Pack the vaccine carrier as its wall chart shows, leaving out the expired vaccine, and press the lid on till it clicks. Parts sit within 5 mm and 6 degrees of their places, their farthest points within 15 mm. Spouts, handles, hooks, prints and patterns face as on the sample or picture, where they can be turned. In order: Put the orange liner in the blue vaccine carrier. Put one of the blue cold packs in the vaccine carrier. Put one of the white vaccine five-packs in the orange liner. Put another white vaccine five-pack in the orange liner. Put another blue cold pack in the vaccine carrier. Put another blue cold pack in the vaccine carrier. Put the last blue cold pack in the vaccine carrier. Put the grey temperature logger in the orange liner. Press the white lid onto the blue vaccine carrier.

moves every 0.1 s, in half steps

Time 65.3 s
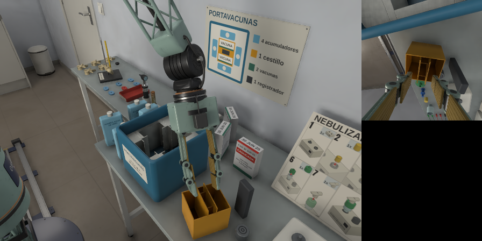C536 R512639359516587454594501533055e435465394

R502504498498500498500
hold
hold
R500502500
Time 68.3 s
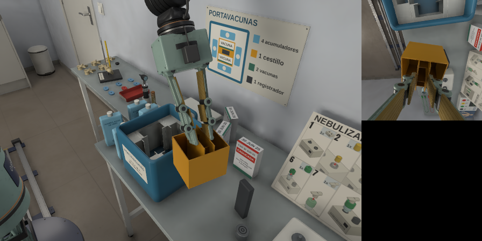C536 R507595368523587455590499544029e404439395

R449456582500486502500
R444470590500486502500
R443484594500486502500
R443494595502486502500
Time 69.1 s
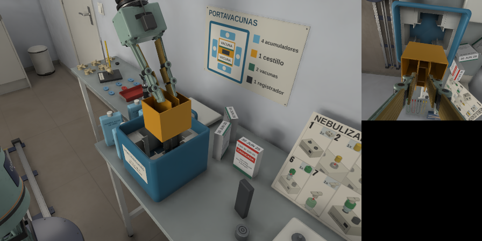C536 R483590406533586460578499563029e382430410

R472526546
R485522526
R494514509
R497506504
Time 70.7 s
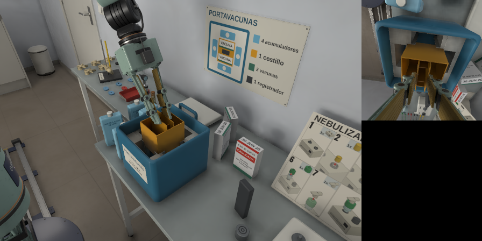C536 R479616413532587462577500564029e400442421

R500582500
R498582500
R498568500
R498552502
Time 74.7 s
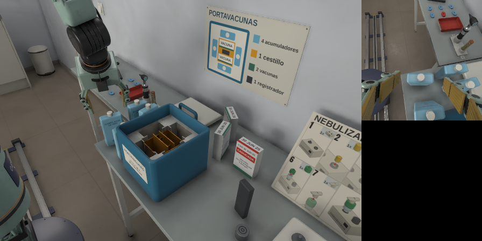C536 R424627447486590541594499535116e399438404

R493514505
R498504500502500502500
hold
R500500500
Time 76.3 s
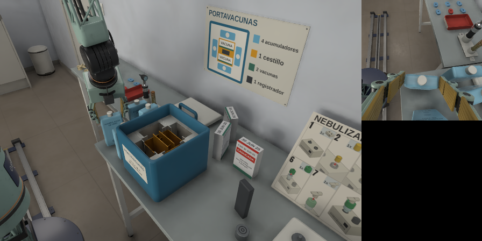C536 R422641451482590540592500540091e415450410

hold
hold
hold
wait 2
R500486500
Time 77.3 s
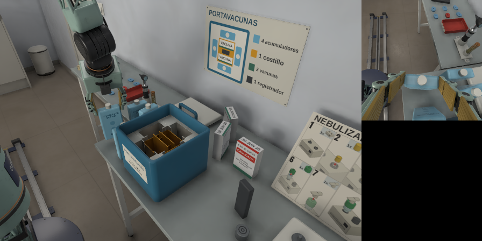C536 R423629450484590540593500538091e402440407

R517400495502524500500
R524406492502530500500
R530414489502534500500
R539422489502536500500
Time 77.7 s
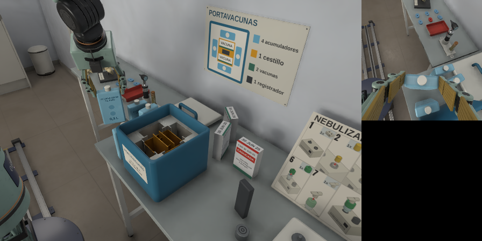C536 R426611449491590542598500520091e381428399

R547426486502536500500
R556432481500534498500
R562438481500534498500
R569446478500536498500
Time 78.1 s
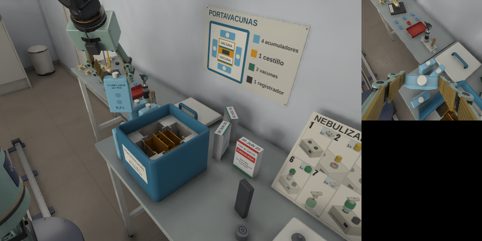C536 R439593445504590543599501490091e367422394

R573454476500538498500
R578462475500536498500
R582470474501536496500
R584480472501536496500
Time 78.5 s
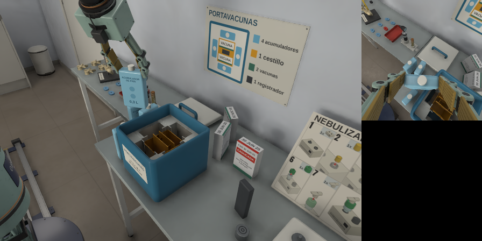C536 R456585439515590541593501463091e365421392

R582484472500536498500
R584490472498538498500
R584496470498538498500
R586502471499536496500
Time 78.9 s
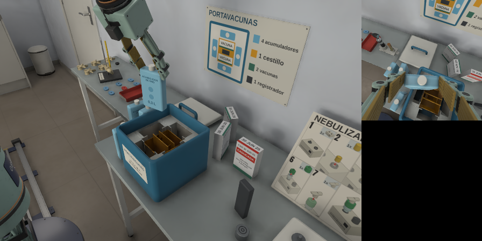C536 R474583433525590535579501439091e370423391

R588508471501534496500
R580514473501526496500
R569520476498518498500
R547518484499510496500
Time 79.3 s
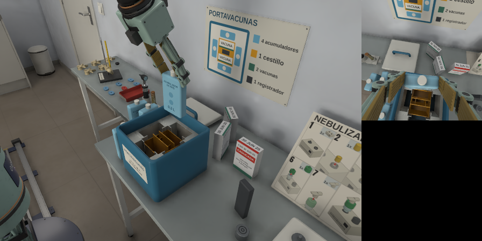C536 R492586427532590530566501425091e381427392

R526516492
R509508497
hold
hold
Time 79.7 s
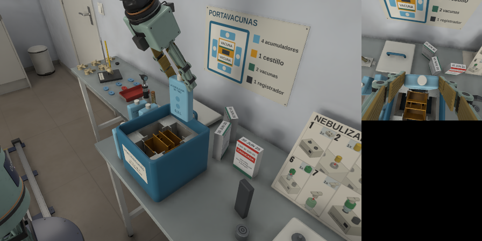C536 R495589426534590529564500423091e384429392

hold
R500516500500500502500
R498536500
R500552500
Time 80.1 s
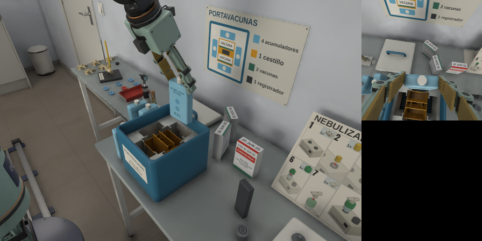C536 R495593426533590528564500423091e387430392

R496558499
R496554499500500502500
R498544500
R496538499
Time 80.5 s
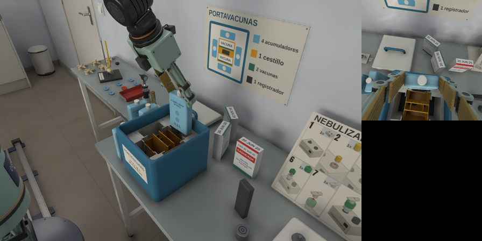C536 R495604426533590528564501424091e396434393

R500542500
R500560500
R500572500
R498576500
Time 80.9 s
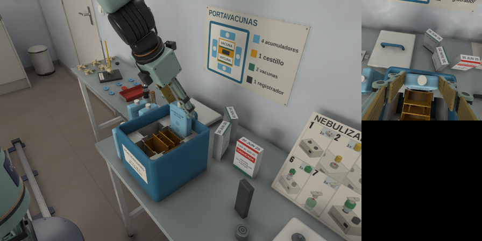C536 R495615426533590528564501423090e405440394

R498574500
R498566500
R498556500
R498536500
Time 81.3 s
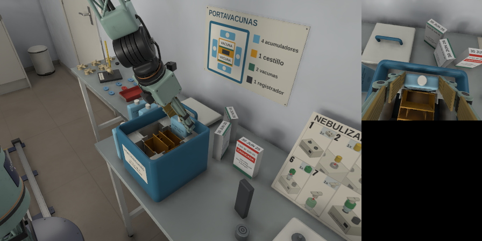C536 R495632426533590529564501423089e417449395

R498520500
R498508502
hold
hold
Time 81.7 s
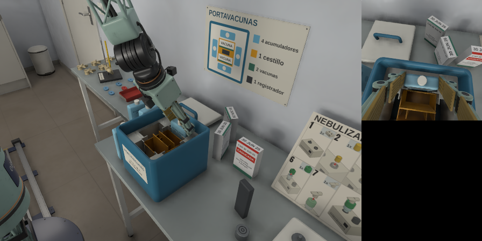C536 R495634426533590528564500424089e419450396

hold
R500502500500500500510
R500502500500500500509
hold
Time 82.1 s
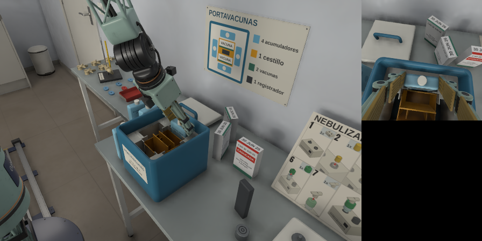C536 R495634426533590528565500424091e419450396

hold
hold
hold
hold
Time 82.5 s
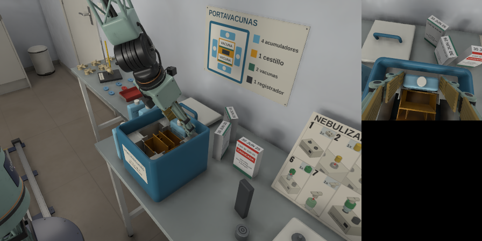C536 R495635426533590528564500424098e419451396

hold
hold
R500490500
R500478500
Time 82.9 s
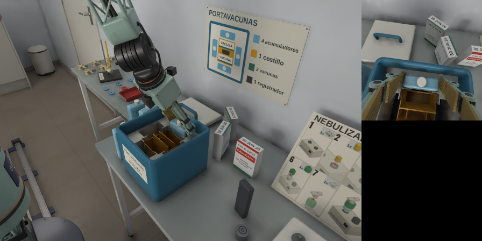C536 R495634426533590528565500424098e418450396

R500458500
R506446503
R516444511
R533454522
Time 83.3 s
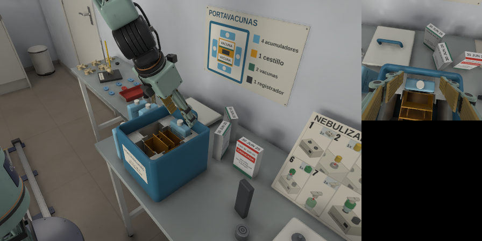C536 R496623427533590528564500424098e411444396

R556470538501504496500
R573480547502508490508
R575492548500516488500
R568498542500522488500
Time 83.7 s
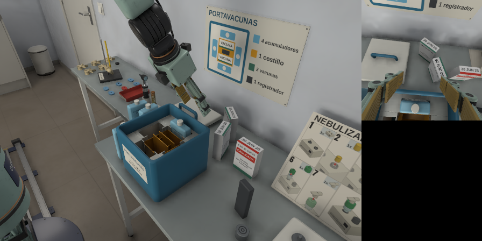C536 R510619436539589526559498420106e412446402

R559502537500522490500
R557506532499522492500
R555506532499522494500
R553506532499522496500
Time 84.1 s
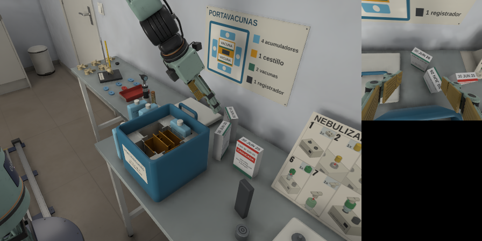C536 R521621443546587519545495411106e417451410

R554508530499522496500
R558510530498522500500
R563516535500524502500
R563520535501526506500
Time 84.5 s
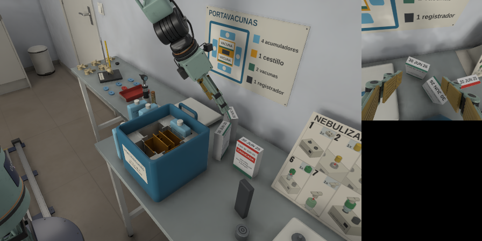C536 R532625450549586510530494405106e423458419

R561522535505526507500
R562534537506528509500
R559546537506524509500
R541538523505514505500
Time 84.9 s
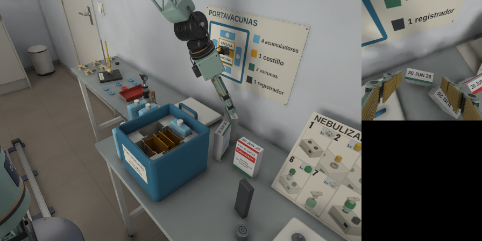C536 R544632457544590504513498401106e431469426

R523524506504506501500
R512516500502502498500
R502508498
hold
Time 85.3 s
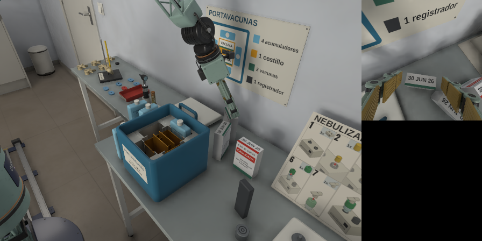C536 R547636458543590504510500401106e435474427

hold
R500502500
R502506500
R504514503500502500500
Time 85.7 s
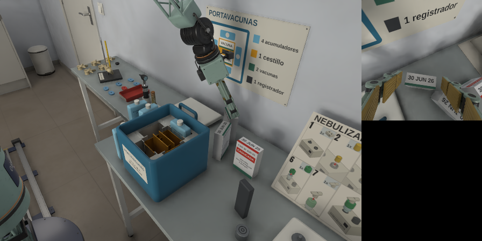C536 R547637458544590505510500401106e435474427

R504522503
R504526501
R504522499
R504514501500500500480
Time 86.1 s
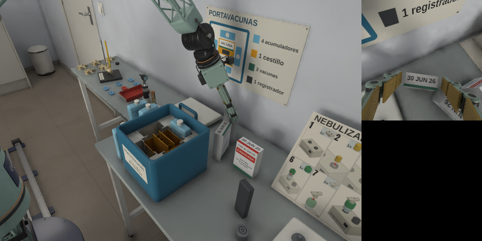C536 R548642459543590504509500400106e437477428

R502506500
hold
hold
R500500500
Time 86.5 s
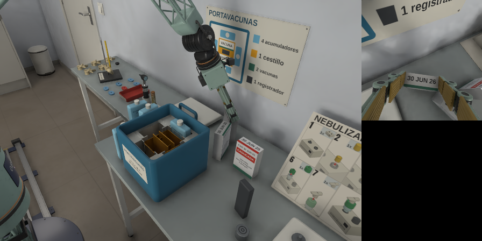C536 R548643459543590504509500400088e438478428

hold
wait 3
R500486500
R500468500
R500438500
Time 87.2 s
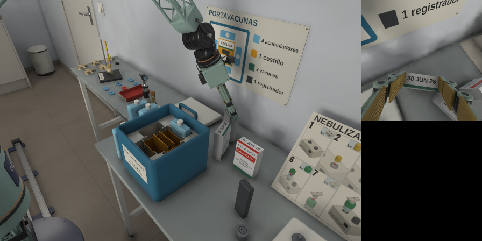C536 R548639459544590504509500400088e437476428

R500418500
R498402500
R498398500
R493398495500496500500
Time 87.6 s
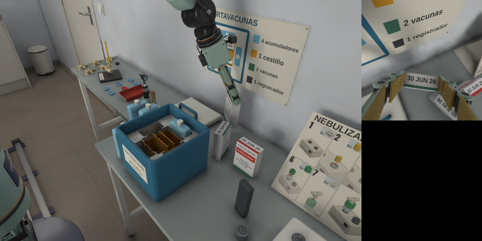C536 R548619459544590504509500400088e428465425

R482400487500492500500
R466408476500486500500
R451420469500480502500
R436434458500478502500
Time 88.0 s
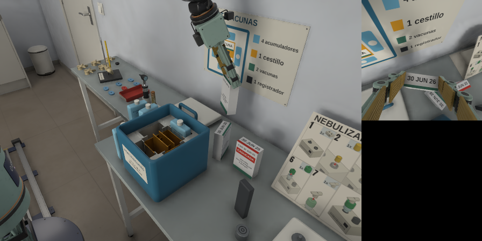C536 R541599454543590508519500402088e415451417

R427446453500476502500
R424458448500476502500
R420468445500476502500
R414476444499476504500
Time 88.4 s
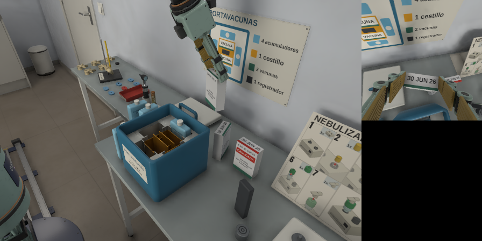C536 R524589443542589516537499407088e400439406

R414482444499476504500
R415488442499476506500
R413494440499476506500
R413502442499476504500
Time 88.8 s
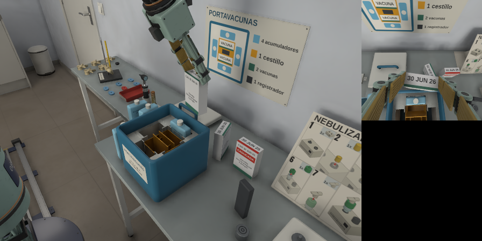C536 R506586431538589523553499415088e387430396

R414506444499478504500
R424512450499482504500
R436518458499488506500
R456520472
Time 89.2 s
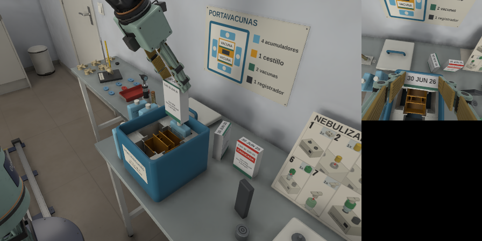C536 R489587420535589529564500423088e379426389

R475520483
R489514492497500504500
hold
hold
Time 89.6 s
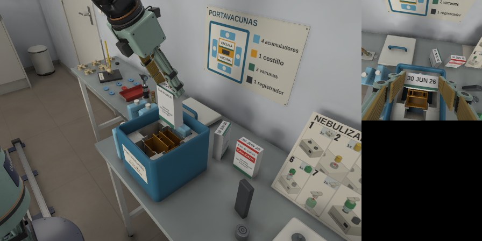C536 R486590418534590528564500423088e379426388

hold
R500502500
hold
R500510500
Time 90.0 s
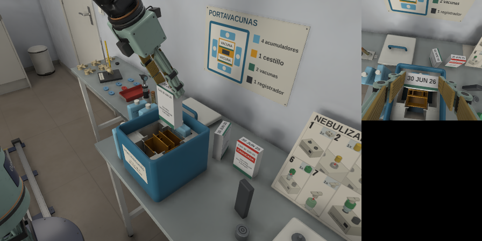C536 R486590418533590528564500423088e379426388

R498526500
R498542500
R500552500
R498552500
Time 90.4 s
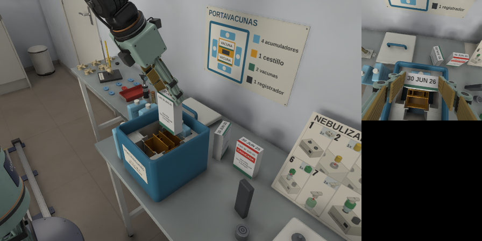C536 R486597418533590528564500423088e385429389

R498548500
R498540500
R500540498
R500552500
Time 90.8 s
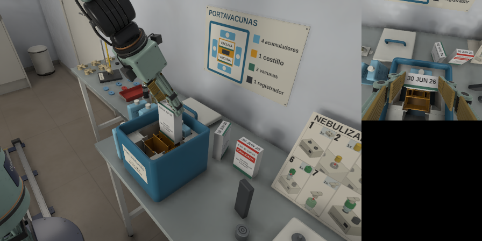C536 R486608418533590528564500423088e393433389

R498566500
R500576500
R500576498
R500572500
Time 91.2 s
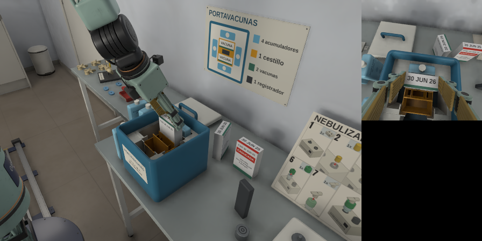C536 R486624418533590528564500423088e407441390

R500560500
R500542500
R498526500
R500514500
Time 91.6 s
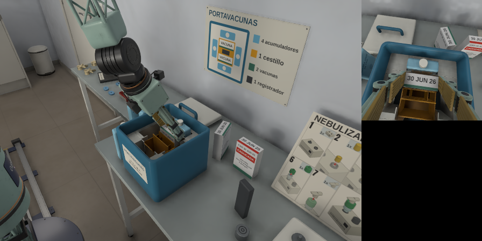C536 R486634418533590528564500423088e416448391

hold
hold
R500502500500500500509
hold
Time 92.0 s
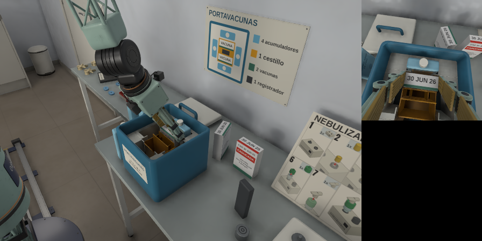C536 R486635418534590528564500423090e416448391

hold
hold
hold
hold
R500488500
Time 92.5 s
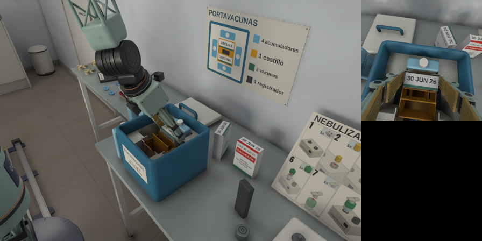C536 R486635418533590528564500423097e416448391

R500474500
R502454500
R506444501500498500500
R516444503500496500500
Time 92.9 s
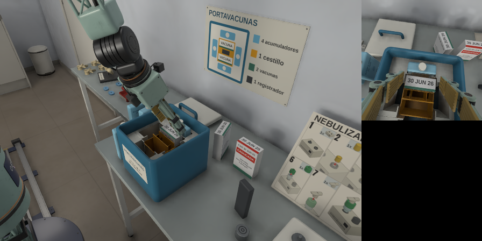C536 R486626418534590528564500423097e409442391

R530454505500494498500
R555464510500490498500
R573470513502486498465
R590484518504482499500
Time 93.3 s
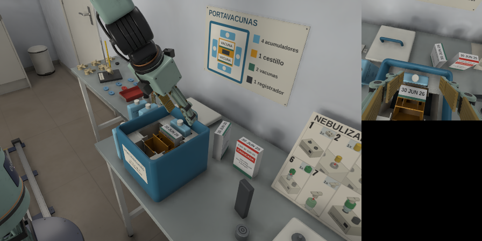C536 R497617420532590531570500428096e407441390

R600498520505480497500
R604514522505480495500
R601526524505480495500
R595540525505480493500
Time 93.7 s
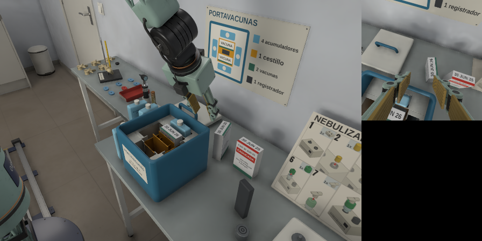C536 R519620424527589537580501440062e422453389

R587552527505482493500
R568560526505486493500
R547558522505490493500
R526544515505494493500
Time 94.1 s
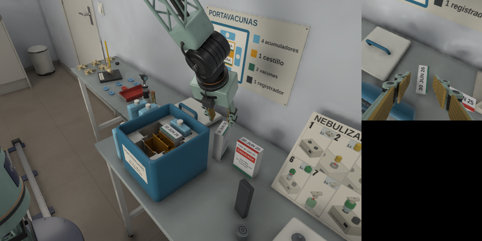C536 R533630429523588542586501450062e438468390

R512530510
R503514505
R500504502
hold
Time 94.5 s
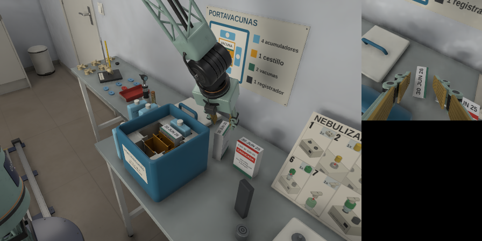C536 R535636430524586544587500451062e440471390

hold
R502514502
R503524507
R505528507
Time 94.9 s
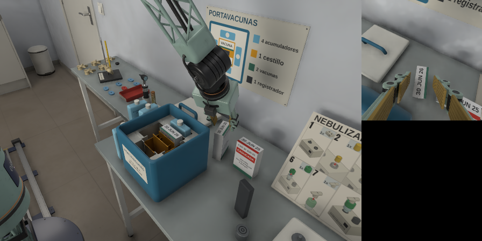C536 R536639431525586544587500451062e442473390

R503522505500500500471
R502512502
R502506502
hold
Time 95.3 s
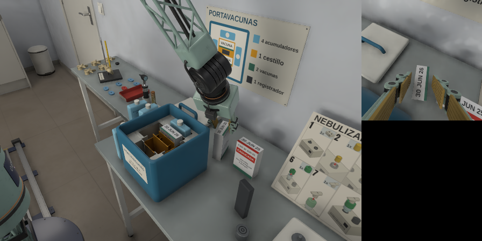C536 R536642432525586544587500451051e443475391

hold
hold
hold
hold
R500486500
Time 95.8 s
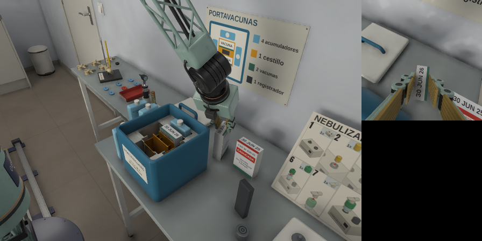C536 R536642432525586544587500451036e443475391

R500466500
R498434500500502498500
R498412500499508496500
R494408499501520494500
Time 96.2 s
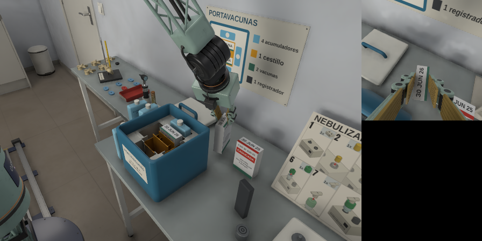C536 R536632431526586544586499450036e436466391

R492418499503530494500
R491430494503534494500
R491438494503536496500
R489444496502536498500
